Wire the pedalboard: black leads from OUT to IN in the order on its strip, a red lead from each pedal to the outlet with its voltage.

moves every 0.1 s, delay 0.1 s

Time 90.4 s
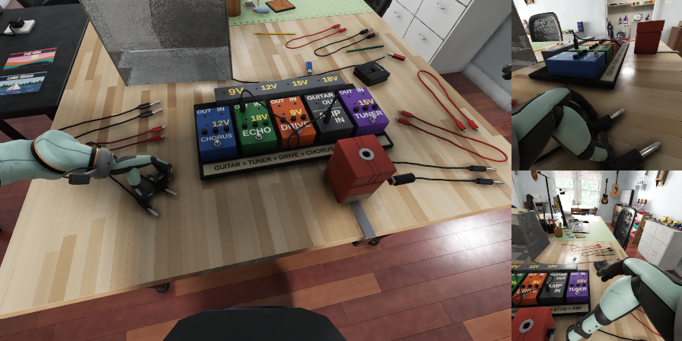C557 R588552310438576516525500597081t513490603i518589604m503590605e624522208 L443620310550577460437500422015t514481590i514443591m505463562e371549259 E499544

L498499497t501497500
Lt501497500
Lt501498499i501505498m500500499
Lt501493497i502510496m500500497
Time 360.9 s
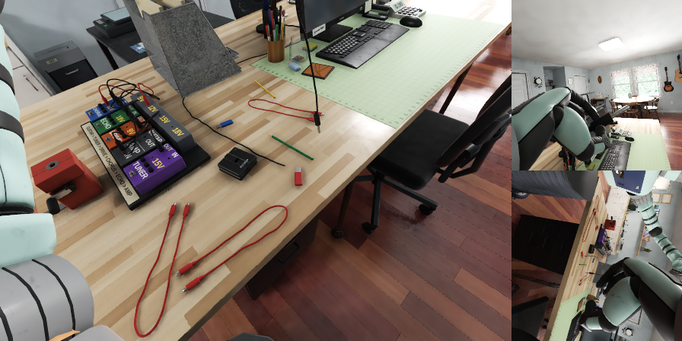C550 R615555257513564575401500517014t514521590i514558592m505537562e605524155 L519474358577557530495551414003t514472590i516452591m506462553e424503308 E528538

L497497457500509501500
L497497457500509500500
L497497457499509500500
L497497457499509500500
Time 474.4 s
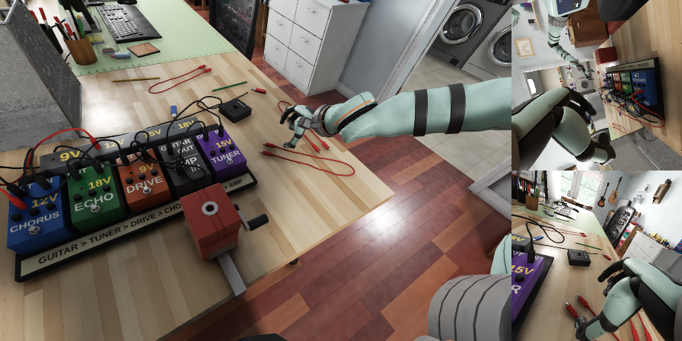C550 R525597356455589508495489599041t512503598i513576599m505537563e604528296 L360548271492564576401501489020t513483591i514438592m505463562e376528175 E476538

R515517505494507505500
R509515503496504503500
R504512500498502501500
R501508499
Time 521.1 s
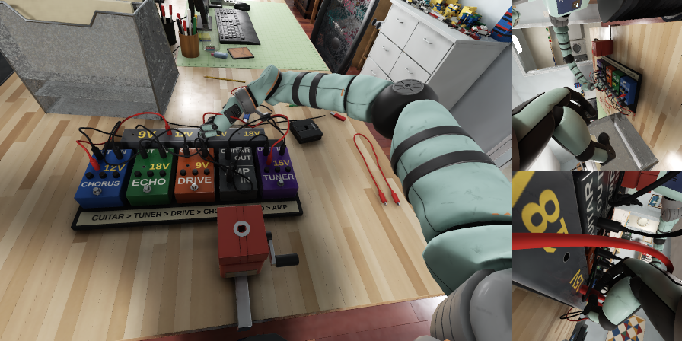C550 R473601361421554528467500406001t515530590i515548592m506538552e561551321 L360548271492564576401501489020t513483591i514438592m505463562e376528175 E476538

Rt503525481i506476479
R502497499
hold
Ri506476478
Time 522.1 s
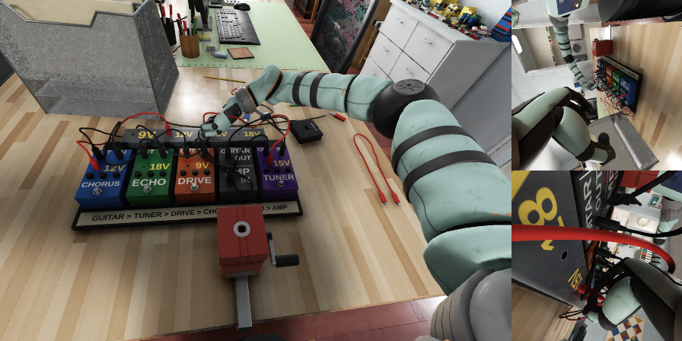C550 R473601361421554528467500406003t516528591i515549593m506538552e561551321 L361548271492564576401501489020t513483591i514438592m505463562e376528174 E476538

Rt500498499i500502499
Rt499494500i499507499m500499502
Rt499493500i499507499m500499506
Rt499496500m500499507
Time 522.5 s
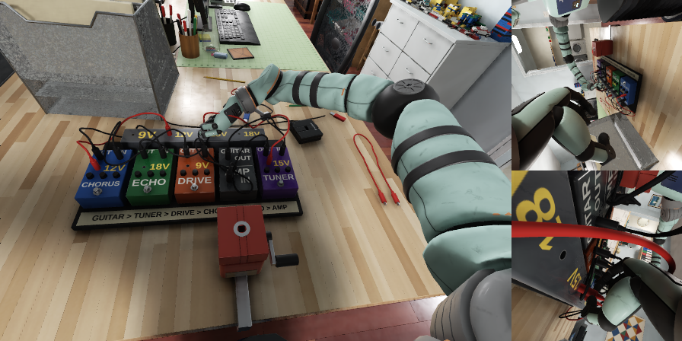C550 R473600361421554528467500406007t516526591i515552592m506538553e561551321 L360548271492564576401501489020t513483591i514438592m505463562e376528174 E476538

Rt499499500i500502500m500499506
R502498499t499501500m500500504
R504496498
R506494497i500499500m500500502
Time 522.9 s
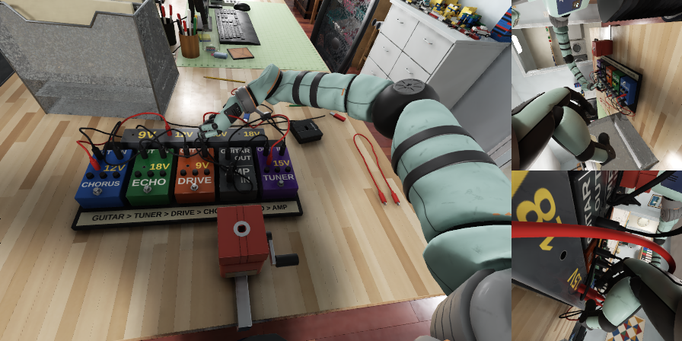C550 R473600361421554528467500406012t514522591i514557592m506536560e561551321 L360548271492564576401501489020t513483591i514438592m505463562e376528174 E476538

R509490497500500499500
R512488499500500498500
R513488503500500494500
R512488508501499489500
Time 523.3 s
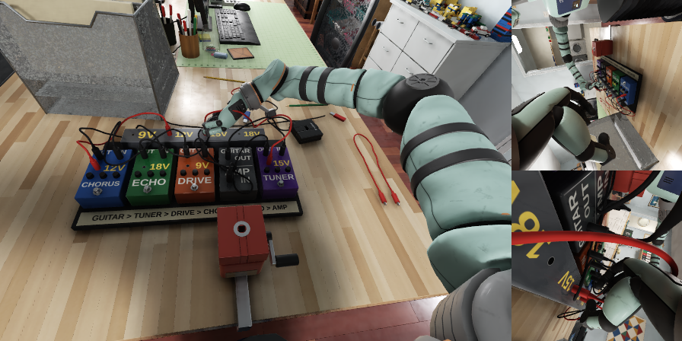C550 R476597360422555528467501406011t514522591i514556592m506536562e564548320 L361548271492564576401501489020t513483591i514438592m505463562e376528174 E476538

R511490512501498486500
R510491514500498484500
R510491516500499483500
R510491517501499482500
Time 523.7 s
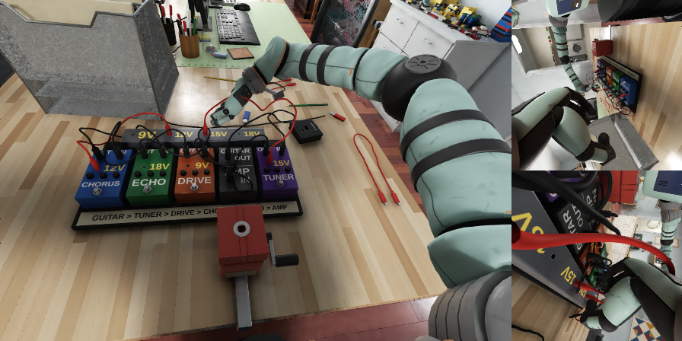C550 R481594365433570527470507405011t514522591i514556592m506536562e558542321 L360548271492564576401501489020t513483591i514438592m505463562e376528175 E476538

R510491515501498483500
R509491513501498485500
R506494510501499488500
R504496505501500493500
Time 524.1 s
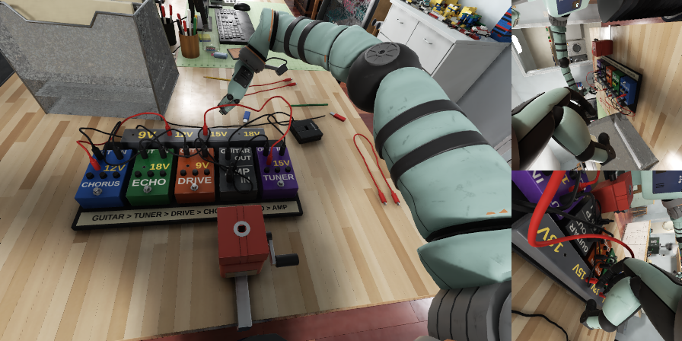C550 R486591373452584526475515404011t514522591i514556592m506536562e543540321 L361548271492564576401501489020t513483591i514438592m505463562e376528174 E476538

R503497500501500497500
R502498498
hold
hold
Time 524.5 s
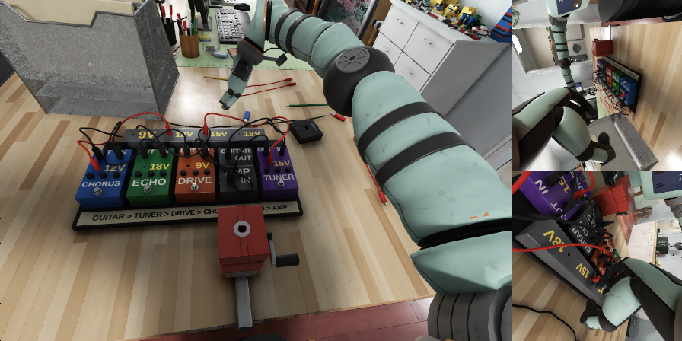C550 R487590375458587526476518404011t514522591i514556592m506536562e537541320 L361548271492564576401501489020t513483591i514438592m505463562e376528174 E476538

hold
R502498497
R502494497
R502487497
R503477497
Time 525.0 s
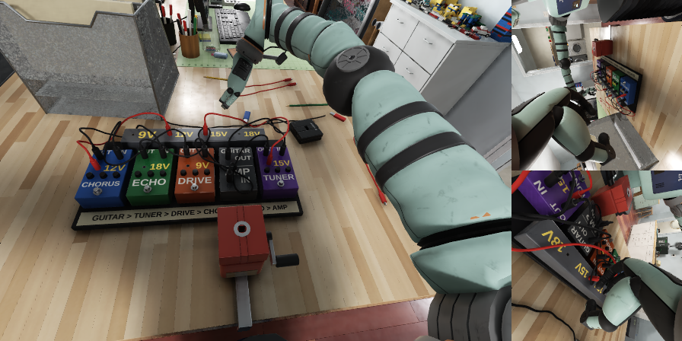C550 R487588375458587526476518404011t514522591i514556592m506536562e537540320 L361548271492564576401501489020t513483591i514438592m505463562e376528174 E476538

R503468497500501500500t500498500i500503500
R508465496499504501500t499492500i499508499
R514467494498508504500t499487501i499513500
R522475491496512506500t499484506i499516506e548473497
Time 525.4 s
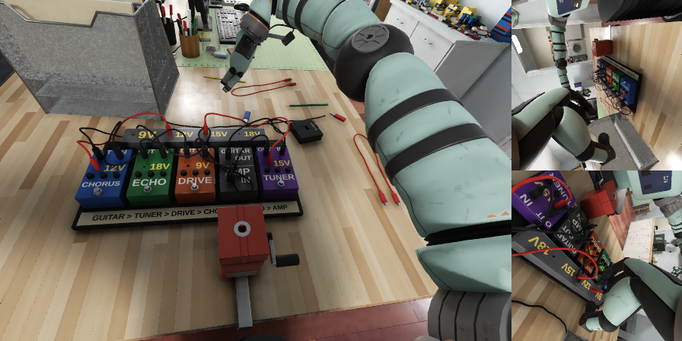C550 R489575375458586528472517405018t514518591i514561592m506536562e539534319 L361548271492564576401501489020t513483591i514438592m505463562e376528174 E476538

R530484489494516508500t499487507i499512507
R536492488493519509500i499507505
R540497487491521510500
R542500486489521510500i500501501
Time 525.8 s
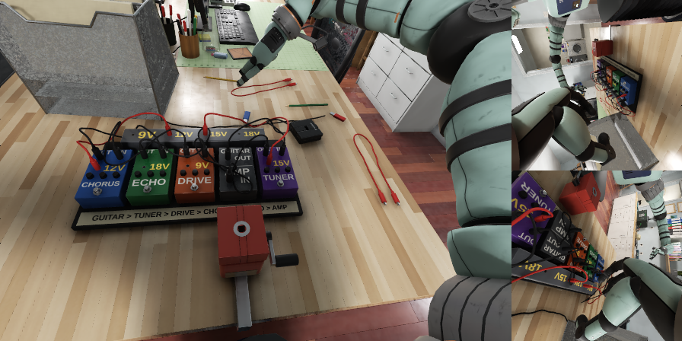C550 R501570370455584532447504415040t513503598i512576598m506536562e564524316 L360548271492564576401501489020t513483591i514438592m505463562e376528174 E476538

R544502486487520509500
R546504486485519508500
R548505486483518507500
R549507486482516505500
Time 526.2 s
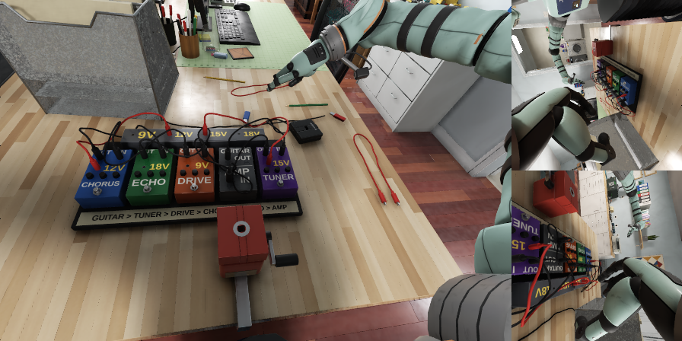C550 R523571363454584527423477440041t513502598i513576599m506536562e594526304 L360548271492564576401501489020t513483591i514438592m505463562e376528175 E476538

R549508486482514504500
R548510487481512502500
R548512487479510499500
R547514487479509497500
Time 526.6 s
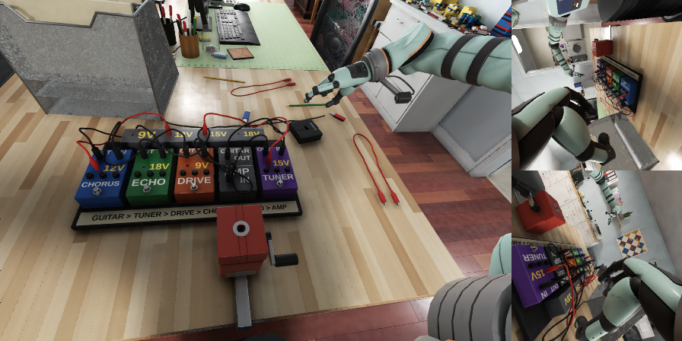C550 R545576357455589511415461466041t513502598i513576599m506536562e604529296 L360548271492564576401501489020t513483591i514438592m505463562e375528175 E476538

R547515487479508494500
R546517488478506492500e500503500
R545519488478505490500e496504506
R543519489479504487500e493504509
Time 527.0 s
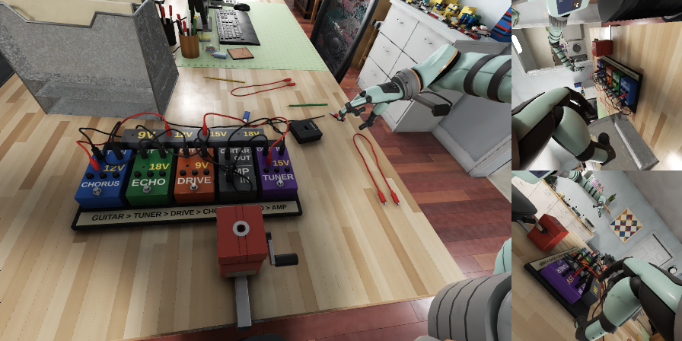C550 R565585351464592485408462489041t513502598i513576599m506536562e606530294 L360548271492564576401501489020t513483591i514438592m505463562e375528175 E476538

R541520489480503485500
R538520490482502483500
R535521490483501483500
R530523491485500484500
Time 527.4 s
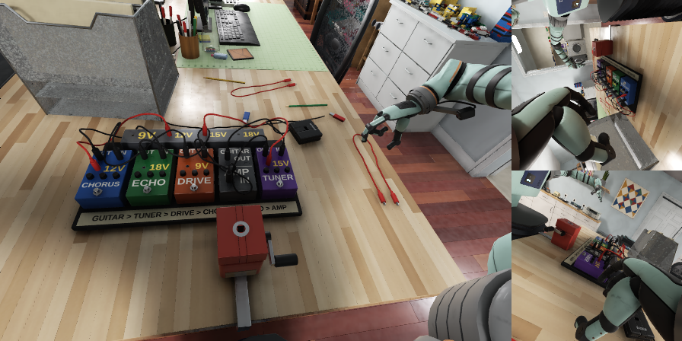C550 R583594346484590460401483501041t513502598i513576599m506536562e602534299 L360548271492564576401501489020t513483591i514438592m505463562e375528175 E476538

R524524494488500486500e490518514
R516522496493500490500e492518511
R510519497496499493500e494515507
R504513497
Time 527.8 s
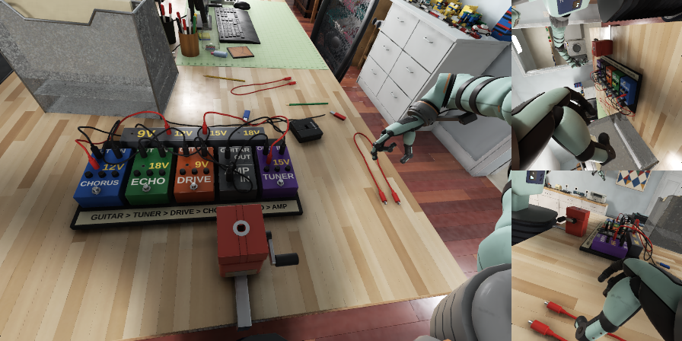C550 R592604343498585448400499503041t513502598i513576599m506536562e600540303 L360547271492564576401501489020t513483591i514438592m505463562e376528174 E476538

R501509498
hold
hold
hold
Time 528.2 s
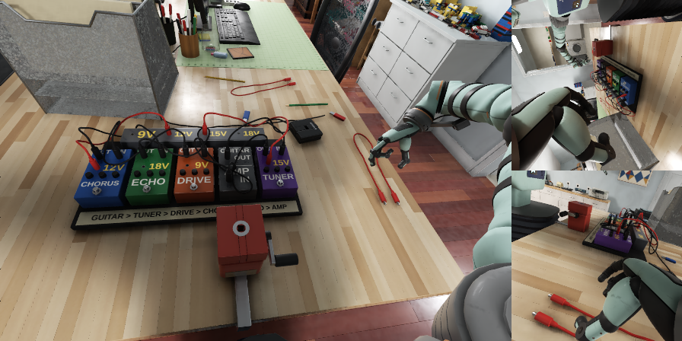C550 R592607343499585448400500502041t513502598i513576599m506536562e599542304 L360548271492564576401501489020t513483591i514438592m505463562e376528175 E476538

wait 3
R499499498
hold
hold
R500498499
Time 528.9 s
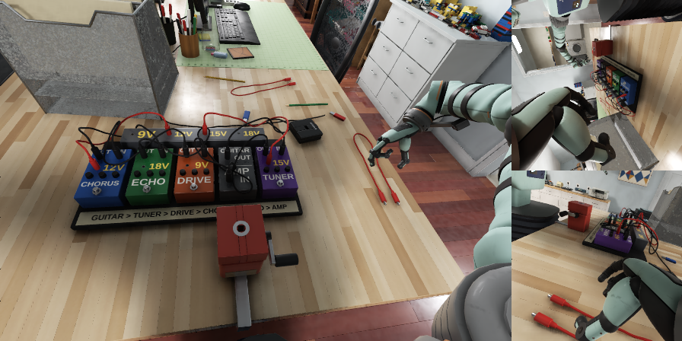C550 R592607343499585448400500502041t513502598i513576599m506536562e599542304 L360548271492564576401501489020t513483591i514438592m505463562e376528175 E476538

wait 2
R499501495
R498504491
R496508485500499500500
R494512479
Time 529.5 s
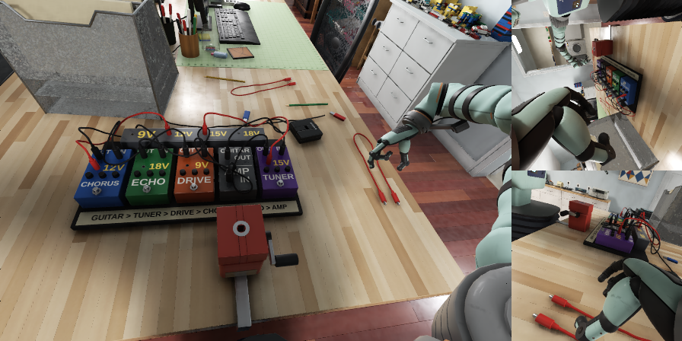C550 R591608341499585448400500502041t513502598i513576599m506536562e601541302 L360548271492564576401501489020t513483591i514438592m505463562e376528175 E476538

R493514477500499500500
R494514478500499500500
R496514484500499500500
R498513490
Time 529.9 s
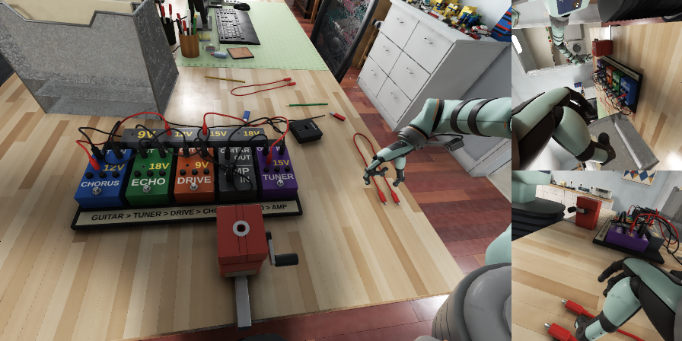C550 R588615332500585448400500500041t513502598i513576599m506536562e606539297 L360548271492564576401501489020t513483591i514438592m505463562e376528175 E476538

R499512494
R500510497
R500507498
R500504498t500502497i500497497
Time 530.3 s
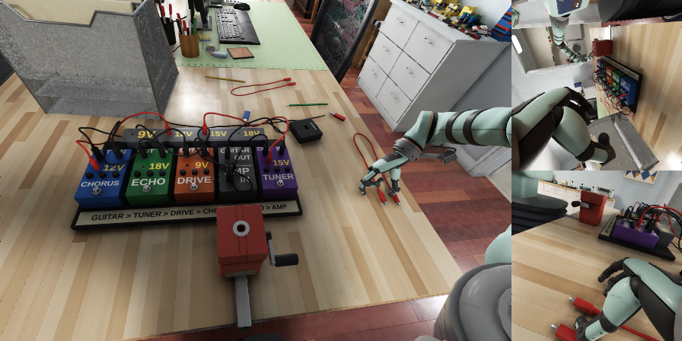C550 R588620330500585448400500500041t513502598i513576599m506536562e605540298 L360548271492564576401501489020t513483591i514438592m505463562e376528175 E476538

R498503498t500504500i500496500
R497503497t500510500i501490500m500500498
R497503497t500515499i501485499m500500497
R498505497t499515498i501486498
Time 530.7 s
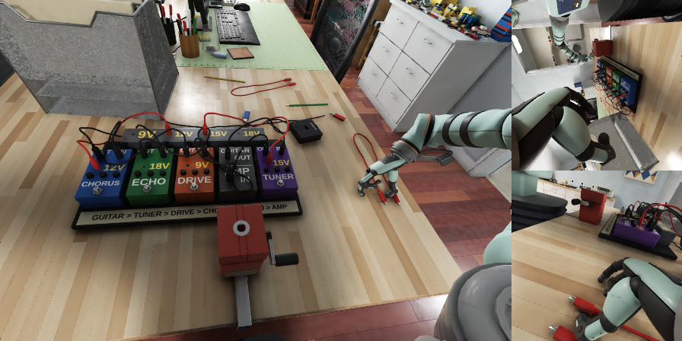C550 R587621330500585448400500500034t514507597i513571598m506536561e605541299 L360548271492564576401501489020t513483591i514438592m505463562e376528175 E476538

R499506497m500500497
R501505497i500496499m500500497
R503505497t498507493i500494493
R504504497t499507493m500500497
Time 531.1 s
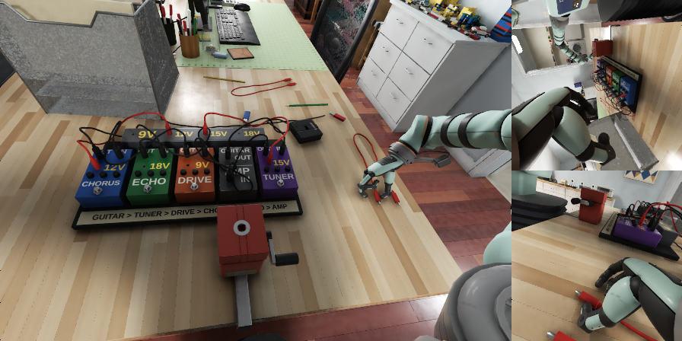C550 R586622329500586448400500500017t515518595i515560595m506536557e606541299 L360548271492564576401501489020t513483591i514438592m505463562e376528175 E476538

R504503499
R504501501t499501499i500500499m500500498
R503500500t499498501i500502501m500500501
R504499499t499496503i500503503m499500507
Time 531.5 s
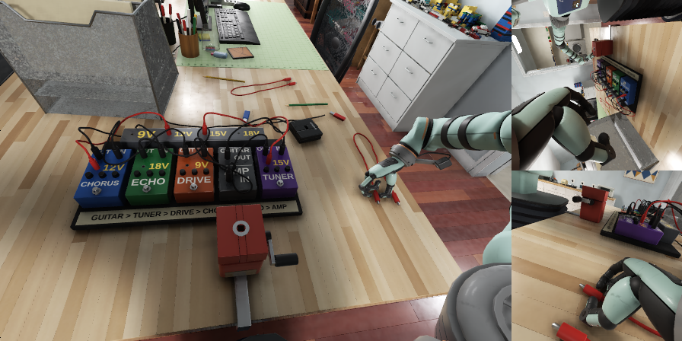C550 R587624329500585448400500500008t515525588i515555589m506536555e605542298 L360548271492564576401501489020t513483591i514438592m505463562e375528175 E476538

R504499499t499499502i500499502
R505500499t499504500i500494499m500500502
R505501499t500508497i501490496m500500497
R505500499t500509497i501490497m500500497
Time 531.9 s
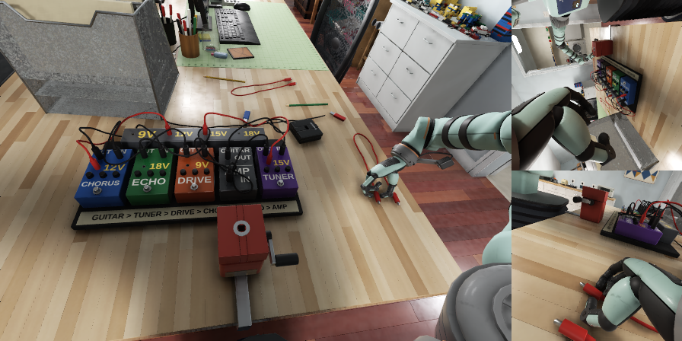C550 R589623329500585448400500500007t515525589i515555590m505536561e605542299 L360548271492564576401501489020t513483591i514438592m505463562e376528175 E476538

R504500499i501493498m500500497
R504499499t500502501i500498501m500500497
Rt500500501i500499501
Rt500499501i500500501m500500498
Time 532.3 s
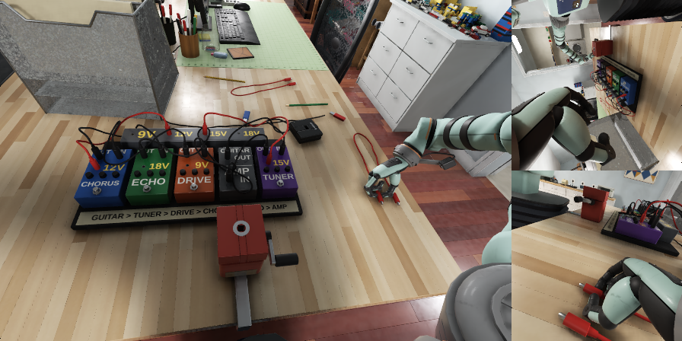C550 R590624329500585448400500500001t515530588i515550590m505536556e605542299 L360548271492564576401501489020t513483591i514438592m505463562e376528175 E476538

Rt500498500m500501499
Rt500501499i500498499
Rt500505498i501494497
R501499499t500507497i501493497m500501499
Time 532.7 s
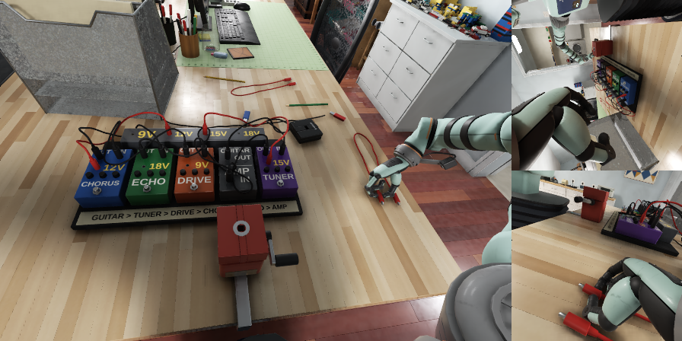C550 R590624329500585448400500500002t515528589i515550590m505537554e605542299 L360548271492564576401501489020t513483591i514438592m505463562e376528175 E476538

R501496499t501509497i502492497
R500489499t500507498i501494498
R500479499t500504500i500496499m500500499
R500469499t500502500i499497499
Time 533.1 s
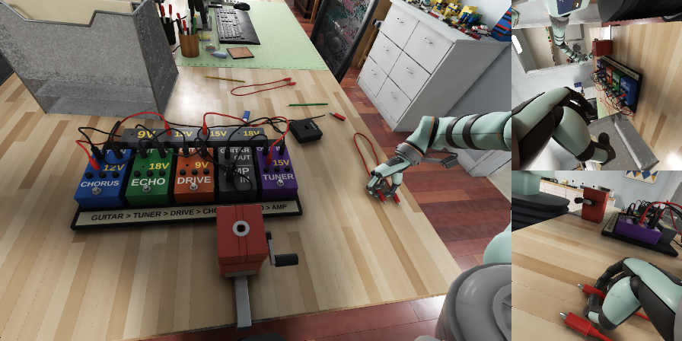C550 R590622329500585448400500500001t515530589i516549590m505538554e606541297 L360547271492564576401501489020t513483591i514438592m505463562e375528175 E476538

R500460499
R500454499t501504498i501496498
R500452499t501506497i501495497
R500452499t501507497i501494497
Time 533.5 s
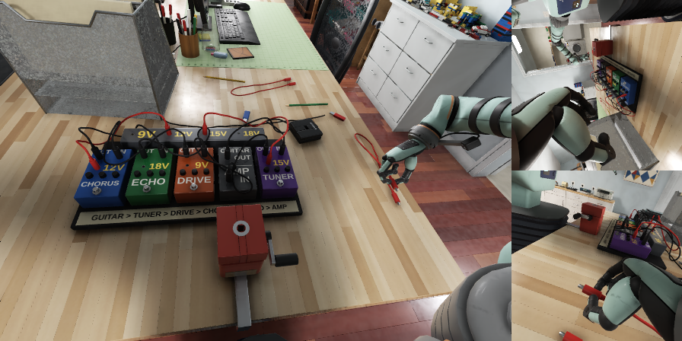C550 R590606329500586448400500500002t515529590i515549591m505538553e610534291 L360548271492564576401501489020t513483591i514438592m505463562e376528175 E476538

R500453499t501507496i501493496
R500460499t501508496i501492496
R500472499i502492496
R500483499t502509496i502491495
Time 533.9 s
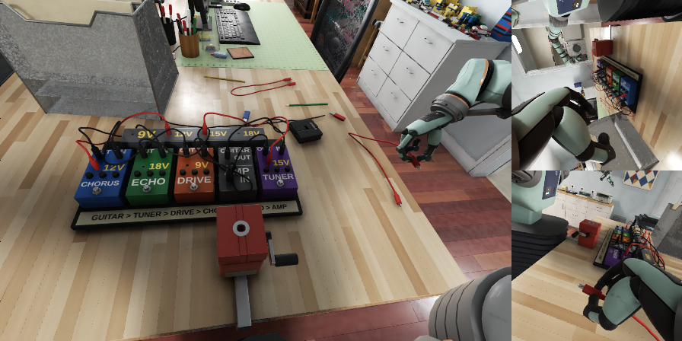C550 R590586329500586449400500500001t515530589i515549590m505538553e613530284 L360548271492564576401501489020t513483591i514438592m505463562e375528175 E476538

Rt501508497i501492496
Rt501505499i500495498
Rt501503499i501496499
Ri501496498
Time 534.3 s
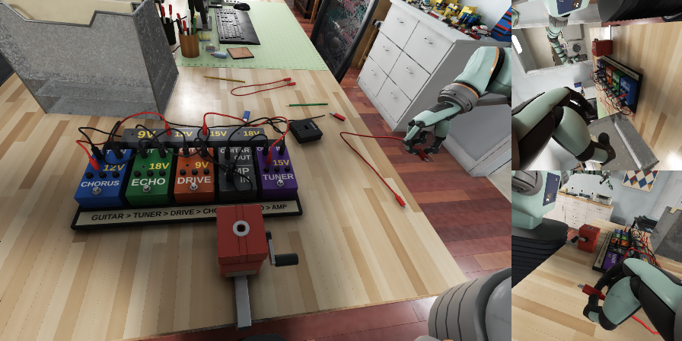C550 R590582329500585448400500500001t515530590i515549591m505538553e614530284 L360548271492564576401501489020t513483591i514438592m505463562e375528175 E476538

Rt501504498
hold
hold
R496495500502499501500
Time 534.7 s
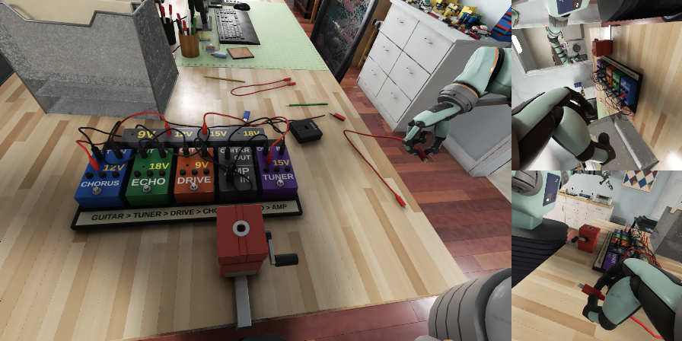C550 R590582329500585448400500500001t515529590i516549591m505538553e613530284 L360548271492564576401501489020t513483591i514438592m505463562e375528175 E476538

R490491502504498502500
R482486505508496504500
R475481507511494506500
R467477509514493507500
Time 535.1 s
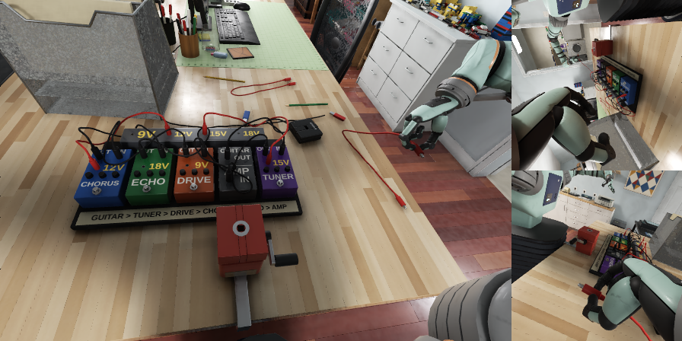C550 R586579330499589454400497496001t515529590i516549591m505538553e614529283 L360548271492564576401501489020t513483591i514438592m505463562e375528175 E476538

R461475511517492509500
R458475512518491510500t501506497i501494497
R457478512519490510500t501507497i501493497
R456481513520490510500t501508496i501492496
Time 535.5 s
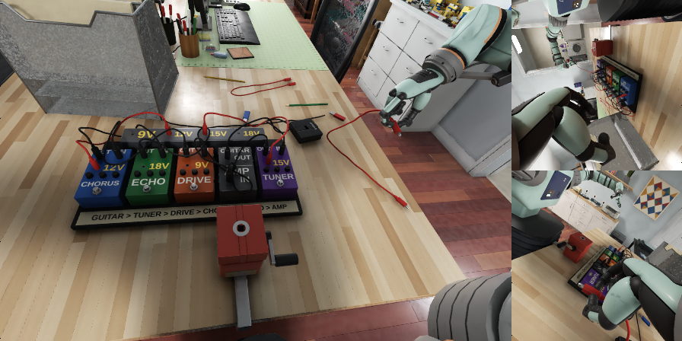C550 R567568337491597479403487479001t515529590i516549591m505538553e612527285 L360548271492564576401501489020t513483591i514438592m505463562e375528175 E476538

R455484514520490511500t501509496i501492495e490493511
R454488514520490511500t501510496i502491495
R454492514521490511500
R454497514521490511500t501510495
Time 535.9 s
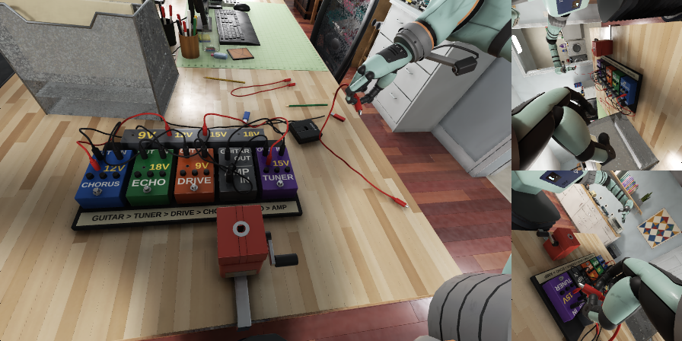C550 R549564344479598503409482462001t515530590i515548591m505538553e609526289 L360548271492564576401501489020t513483591i514438592m505463562e376528175 E476538

R454501515521490511500i501490494
R454505515521490511500
R455508515521489511500
R456512515521490511500
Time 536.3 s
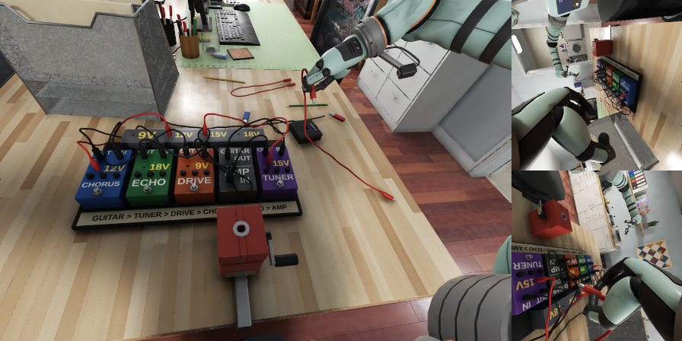C550 R525564353460586531421484440001t515530590i515549591m505538553e601526298 L360548271492564576401501489020t513483591i514438592m505463562e376528175 E476538

R456517515520490511500e478508522
R458520514519490510500
R461522513518491509500
R468525511516493508500
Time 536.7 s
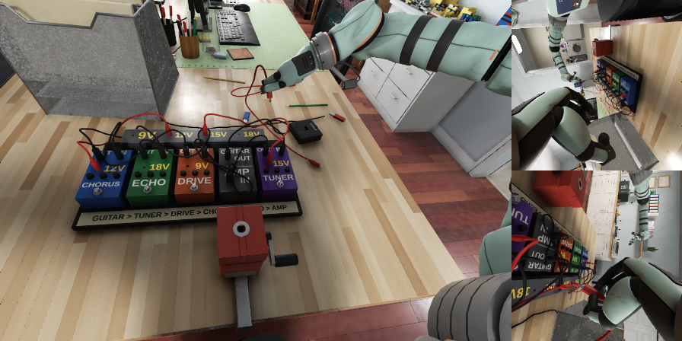C550 R507570359444570544433492427001t515530590i515549591m505538553e594529305 L360548271492564576401501489020t513483591i514438592m505463562e376528175 E476538

R476527509512495507500
R485525505508497504500
R492522502505498502500
R498515501t502508496i502492495
